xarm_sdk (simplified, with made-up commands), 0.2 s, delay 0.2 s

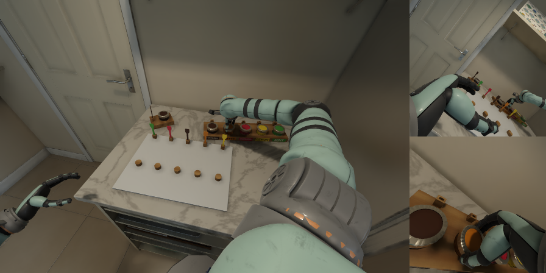R 405 -644 58, -1 0 -100, 28 -96 0, 54, tips 13 6 104, 18 73 105, 3 71 106. L 510 1 148, -50 -86 -3, -86 50 0, 68, tips 13 1 104, 18 -80 106, 3 -80 105. Base. Head -48 41. Camera 73 -64 587, 48 -56 -68, -74 -67 3
right.set_servo_cartesian([405.2, -644.3, 57.6, -179.8, 0.3, 16.1])
right.set_gripper_position(566)
right.move_thumb(12.7, 5.8, 104.4)
right.move_index(17.7, 72.7, 105.3)
right.move_middle(3.2, 71.2, 105.8)
left.set_servo_cartesian([510.4, 0.7, 147.7, 179.3, -88.2, -119.5])
left.set_gripper_position(721)
left.move_thumb(12.7, 1.2, 104.3)
left.move_index(17.9, -79.6, 105.5)
left.move_middle(3.5, -79.9, 105.0)
base.move(0.0, 0.0, 0.0)
head.move(-47.9, 40.9)

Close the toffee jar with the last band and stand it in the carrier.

right.set_servo_cartesian([405.5, -641.3, 82.0, -179.7, 0.4, 16.6])
right.set_gripper_position(654)
right.move_thumb(12.6, 0.2, 104.4)
right.move_index(17.8, 78.4, 105.3)
right.move_middle(3.1, 76.9, 105.5)
left.set_servo_cartesian([510.5, 0.7, 147.7, 178.6, -88.2, -118.8])
left.set_gripper_position(725)
left.move_thumb(12.4, 1.6, 104.4)
left.move_index(18.0, -79.4, 105.5)
left.move_middle(3.6, -80.2, 104.7)
base.move(0.0, -0.1, 0.0)
